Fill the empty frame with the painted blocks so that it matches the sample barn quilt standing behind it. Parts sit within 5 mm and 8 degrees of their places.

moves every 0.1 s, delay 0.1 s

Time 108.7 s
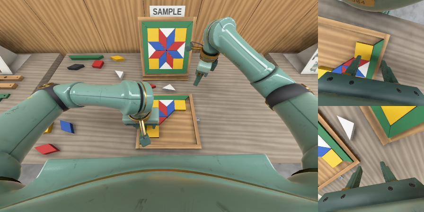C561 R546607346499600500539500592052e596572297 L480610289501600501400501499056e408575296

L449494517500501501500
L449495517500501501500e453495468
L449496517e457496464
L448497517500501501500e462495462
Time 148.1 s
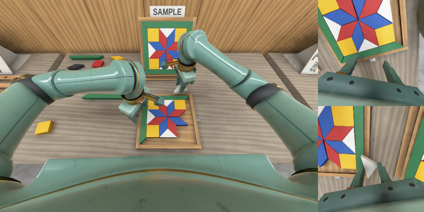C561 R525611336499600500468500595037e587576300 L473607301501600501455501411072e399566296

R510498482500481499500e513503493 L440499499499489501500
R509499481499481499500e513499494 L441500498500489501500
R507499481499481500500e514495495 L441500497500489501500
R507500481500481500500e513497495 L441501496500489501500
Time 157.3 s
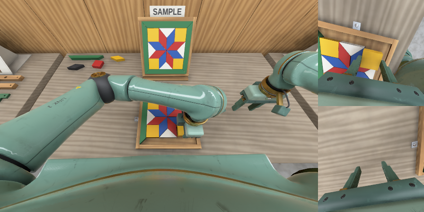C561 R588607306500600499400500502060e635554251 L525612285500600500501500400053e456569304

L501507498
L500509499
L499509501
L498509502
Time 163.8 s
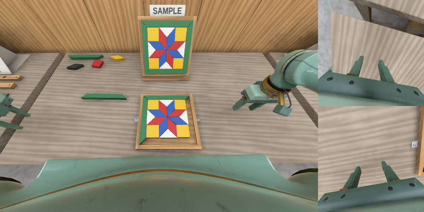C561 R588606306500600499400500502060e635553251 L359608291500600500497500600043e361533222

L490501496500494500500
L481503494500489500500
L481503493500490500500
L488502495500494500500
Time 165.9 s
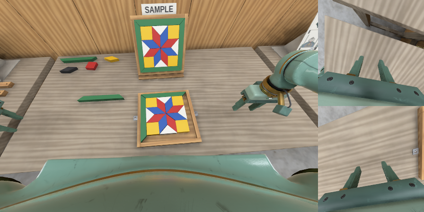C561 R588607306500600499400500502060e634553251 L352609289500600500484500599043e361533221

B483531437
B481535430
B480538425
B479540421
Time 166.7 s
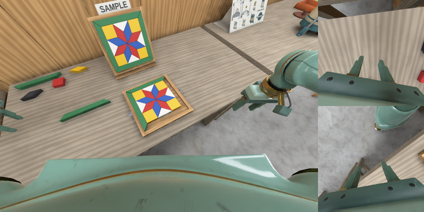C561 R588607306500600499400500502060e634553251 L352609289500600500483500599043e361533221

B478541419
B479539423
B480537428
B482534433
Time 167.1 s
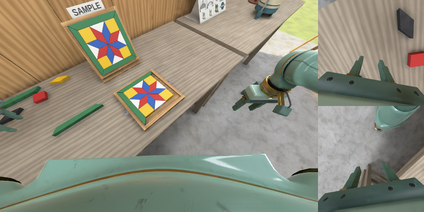C561 R588607306500600499400500502060e635553251 L352609289500600500484500599043e361533221

B484530440
B486526448
B488521457
B490517466
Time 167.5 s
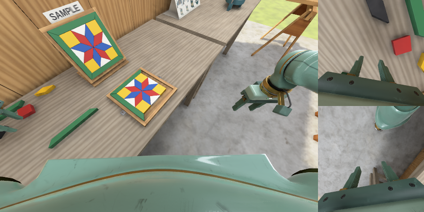C561 R588606306500600499400500502060e635553251 L352609289500600500484500599043e361533221

B493512476
B496507486
hold
hold
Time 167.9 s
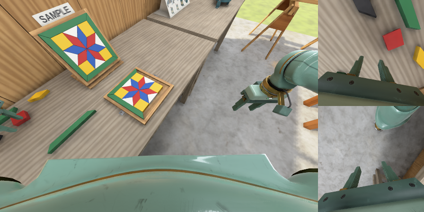C561 R588607306500600499400500502060e635553251 L352609289500600500484500599043e361533221

hold
hold
L492498500500496500500
L484495500500491500500
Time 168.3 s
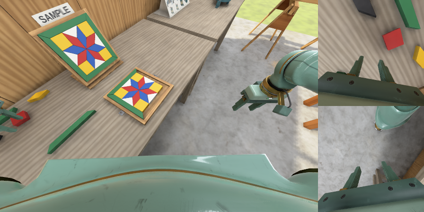C561 R588607306500600499400500502060e635553251 L351609289500600500482500598043e361533221

L477494500500486500500
L472494500500484500500
L469496501500483500500
L469498501500482501500
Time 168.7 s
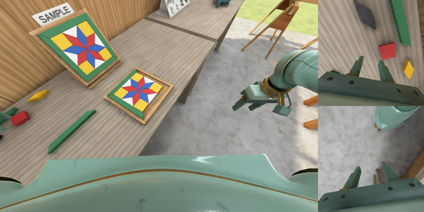C561 R588607306500600499400500502060e635553251 L340607289501600500460500592043e361533223

L469501500500482501500
L469502500500483501500
L469504500500483500500
L469507501500483501500
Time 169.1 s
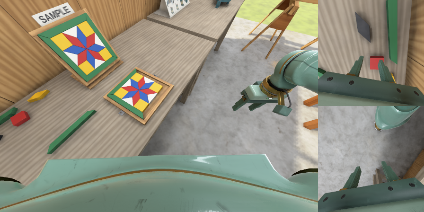C561 R588607306500600499400500502060e635553251 L327608289501600500438501579043e360535228

L469510501500482501500
L470511500500483501500
L473511500500485501500
L477510500500487501500
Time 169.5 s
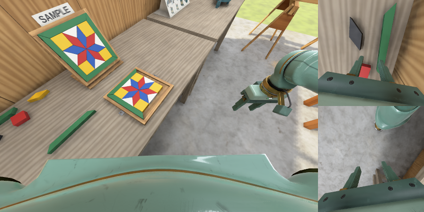C561 R588607306500600499400500502060e635553251 L314612289501600500421501562043e360540236

L483508500500491501500
L490505500500494501500
L495503500
hold
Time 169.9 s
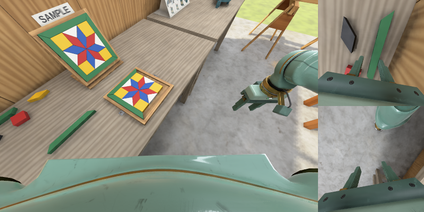C561 R588607306500600499400500502060e635553251 L309615289501600500415500553043e360542241

hold
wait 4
L500499501
hold
hold
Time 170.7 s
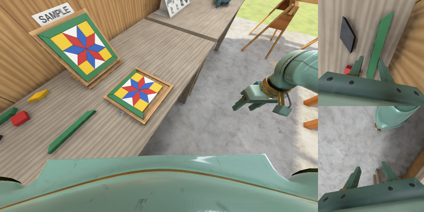C561 R588607306500600499400500502060e635553251 L309615290500600500415500553043e360543242

hold
L494506501
L488512502
L491514502
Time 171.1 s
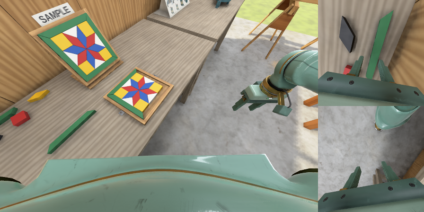C561 R588607306500600499400500502060e635553251 L307616290500600500415500553043e361545246

L497511501
L500507499
L500503499
hold
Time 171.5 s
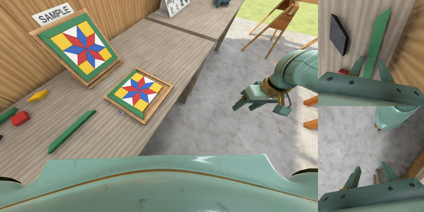C561 R588607306500600499400500502060e635553251 L306621290500600500415500553043e362547248

hold
L500499500500500500460
L500499500500500500460
L500500500500500500474
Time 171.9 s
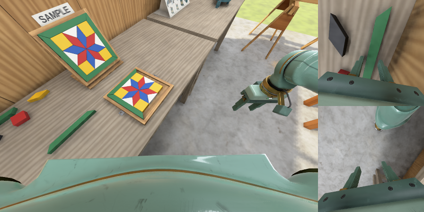C561 R588607306500600499400500502060e635553251 L306621290500600500415500553025e362547248

hold
L500493499
L500482499
L506476500500502500500
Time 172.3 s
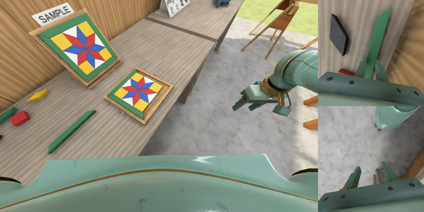C561 R588607306500600499400500502060e635553251 L306617290500600500415500553025e361546247

L517479501500507500500
L528485501500512500500
L538490502500516499500
L546494503500518499500
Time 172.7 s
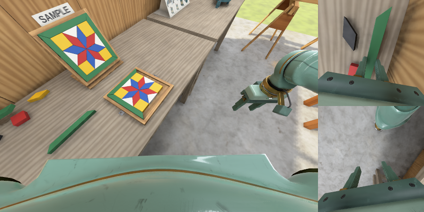C561 R588607306500600499400500502060e635553251 L316611291499600500425499566025e360539236

L549496504500519499500
L550496505500519499500e500494482
L551497506500519498500e501498487
L552497507500519499500
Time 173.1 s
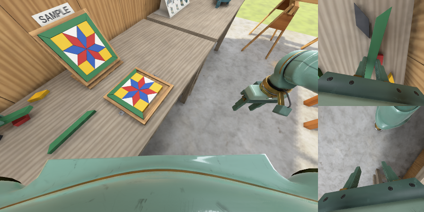C561 R588607306500600499400500502060e635553251 L337609294499600500445499584025e360535228

L554498508499520499500
L555497510500519499500
L555498511500519499500
L555498512500518499500
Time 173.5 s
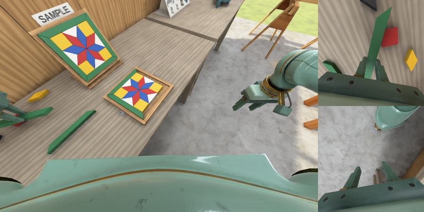C561 R588606306500600499400500502060e635553251 L359608298499600500470499595025e360535227

L554498513500517499500
L555498514499516499500
L554499515499516499500
L553499516500516500500
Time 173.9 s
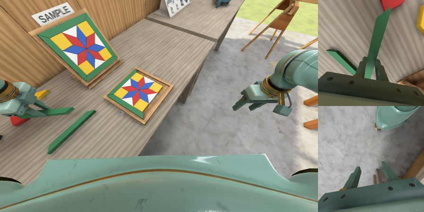C561 R588606306500600499400501502060e635553251 L382607304500600500494500600025e360539236

L553499517500515500500
L553499519500514499500e506514540
L552500520500513499500
L551499521501512500500
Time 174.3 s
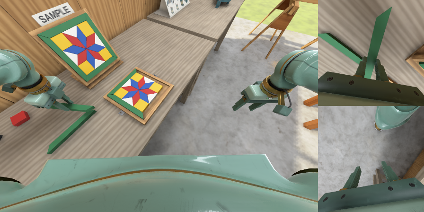C561 R588607306501600499400501502060e635553251 L404607312500600500515500599025e363545253

L551500520500511500500
L551500522500511500500
L550500523500511500500
L550500524501510499500
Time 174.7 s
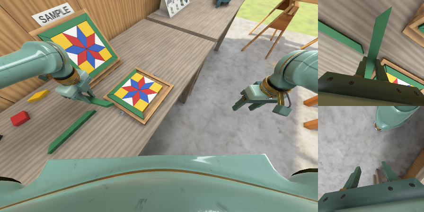C561 R588607306501600499400501502060e635553251 L425608321499600499531501595025e372551273

L549501525501509499500
L549501526501508500500
L548501527501508500500
L548501528501507499500
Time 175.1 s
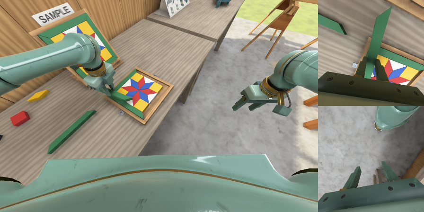C561 R588607306501600499400501502060e635553251 L446608332499600499542501591025e387554291

L547502529501506499500
L546502530501505500500
L545502531501505500500
L545502532501505499500e551506521
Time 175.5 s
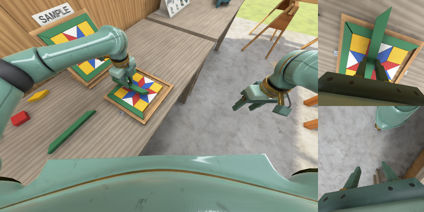C561 R588607306501600499400501502060e635553251 L465610344499600499550501587025e406555304

L544503532501504499500e554507517
L541503531
L536503528501502500500
L527502522
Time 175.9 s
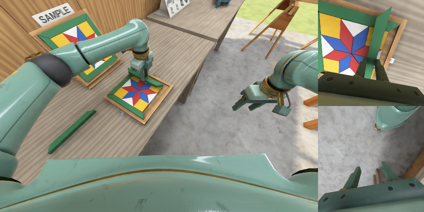C561 R588607306501600499400501502060e635553251 L483611357500600499554502584025e429556310

L517501515
L508500509
L502500504501500499500
hold
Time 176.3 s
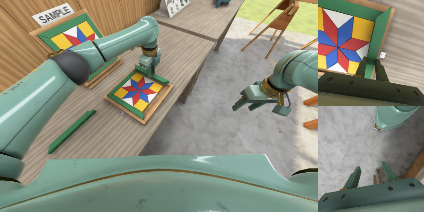C561 R588607306500600499400500502060e635553251 L488612362500600499554501584025e437556310

hold
hold
hold
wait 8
L502501498
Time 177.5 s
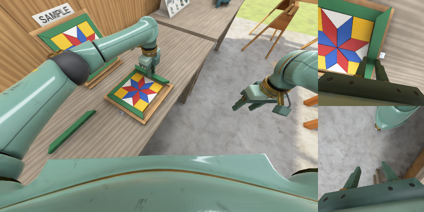C561 R588607306500600499400500502060e635553251 L488612362500600500554500584025e437556310

L504504498
L503506498
L501507499
L499506498
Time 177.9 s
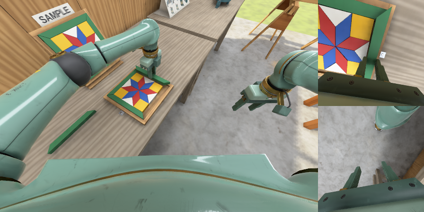C561 R588607306500600499400500502060e635553251 L489614361500600500554500584025e438557310

L498505497
L498505498
L499506499
L500505500
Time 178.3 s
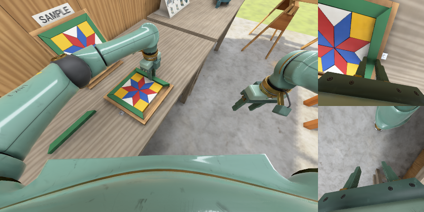C561 R588607306500600499400500502060e635553251 L488617361500600500554500584025e437559310

hold
hold
hold
L500499499500500500510
L500499499500500500509
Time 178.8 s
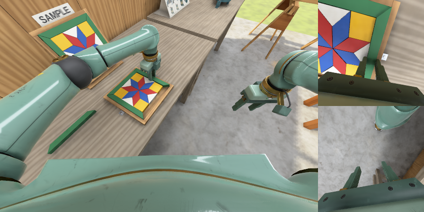C561 R588607306500600499400500502060e635553251 L488617361500600500554500584029e437559309

hold
L500500500
L500494500
L500484499
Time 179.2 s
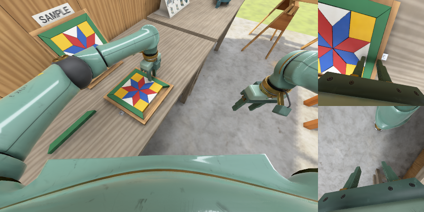C561 R588607306500600499400500502060e635553251 L488617360500600500554500584034e437559309

L495480496500503500510
L486486489500507500500
L476491481500511500500
L468493474500515500500
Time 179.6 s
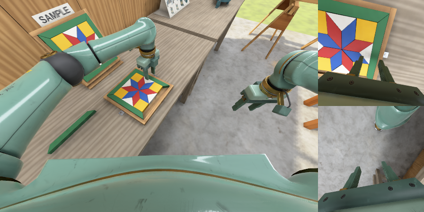C561 R588607306500600499400500502060e635553251 L483610356500600500562500579044e428557309

L463493470499518500500
L462493468499519500500
L462494468499519501500
L462495468499519501500
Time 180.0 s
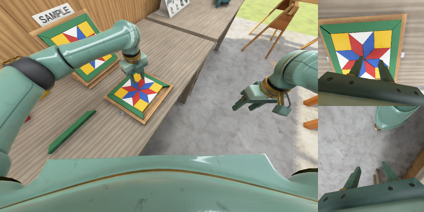C561 R588607306500600499400500502060e635553251 L468608344500600501580499560044e408557304

L462496469499519500500
L462497469498519500500e461504475
L462499469498519500500
L462499469499519501500
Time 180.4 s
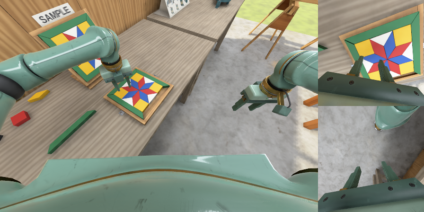C561 R588607306500600499400500502060e635553251 L452606331500600500593499536044e391558293

L462500469499519501500
L463501469499519500500
L463503469499519500500
L462503469499519500500
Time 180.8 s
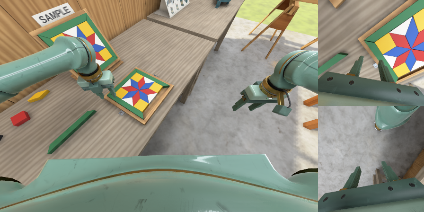C561 R588607306500600499400500502060e635553251 L437607318500600501600500509044e376557278

L462504469499519500500
L462505469499519500500
L462506469499518501500
L462507469500518501500
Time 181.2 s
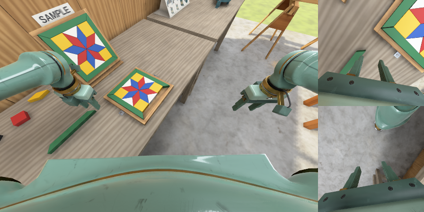C561 R588607306500600499400500502060e635553251 L421609306500600500598500482044e365553259

L462508469500519500500
L463509469499519500500
L465509471499517500500
L470508475500515500500
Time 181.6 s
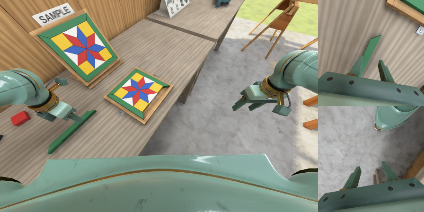C561 R588607306500600499400500502060e635553251 L406612293500600500590500457044e360541239

L476506481500512500500
L484504487500508500500
L491503493500505500500
L496501497
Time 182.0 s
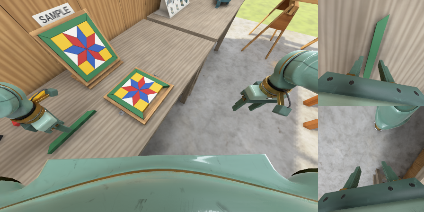C561 R588607306500600499400500502060e635553251 L398615287500600500583500445044e360534231

L499500499
hold
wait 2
L502506499
L504513499
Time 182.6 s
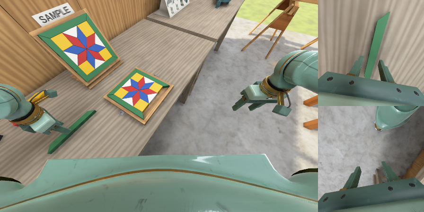C561 R588607306500600499400500502060e635553251 L398615287500600500583500445044e360534231

L504514499
L502511500
L500507500
hold
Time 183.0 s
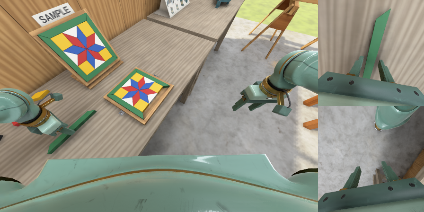C561 R588607306500600499400500502060e635553251 L399620287500600500583500445044e360536233

hold
hold
L500500499500500500460
L500500499500500500460
L500500500500500500465
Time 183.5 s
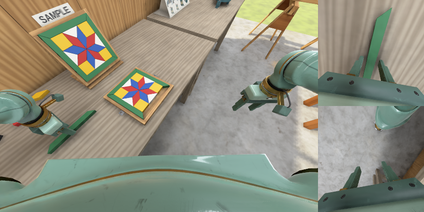C561 R588607306500600499400500502060e635553251 L399621287500600500583500445025e360536233

hold
L500493500
L500482500
L506476502
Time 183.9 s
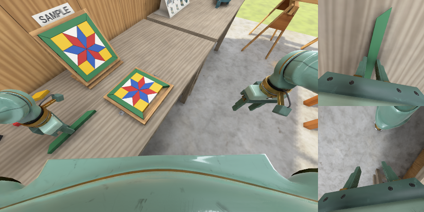C561 R588607306500600499400500502060e635553251 L399619287500600500583500445025e360535232

L516478506
L530483512
L542488517
L550492519
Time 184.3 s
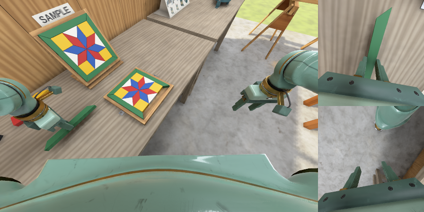C561 R588607306500600499400501502060e635553251 L408610290500600500583500445025e360542241

L553494520500499500500
L553495521
L553496521
L553497520
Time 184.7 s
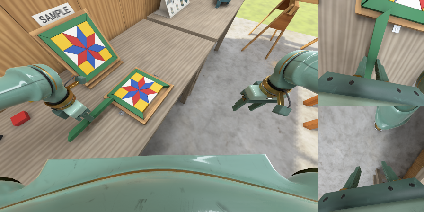C561 R588607306501600499400501502060e635553251 L430608299500600500584500446025e369559266

L553498520
L553499520
L553500520
L554501520
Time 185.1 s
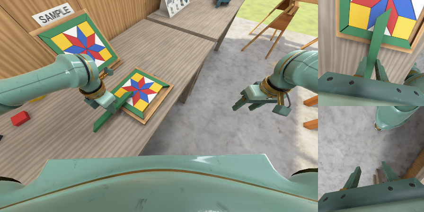C561 R588607306501600499400501502060e635553251 L452608307499600499584500446025e387563288

L553503520
L553504520
L553505520501499499500e551507525
L549505519e548508518
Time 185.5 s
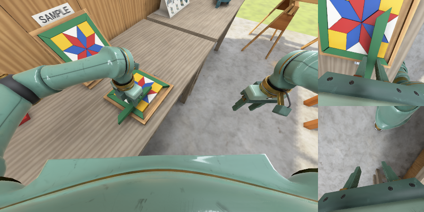C561 R588607306501600499400501502060e635553251 L474609316499600499584500446025e408565301

L543505516e542507512
L533504512e532505507
L522504508e522505504
L511503505
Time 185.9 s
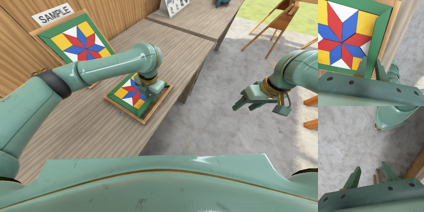C561 R588607306500600499400500502060e635553251 L491611322499600500584500446025e423567305

hold
L500500500
hold
hold
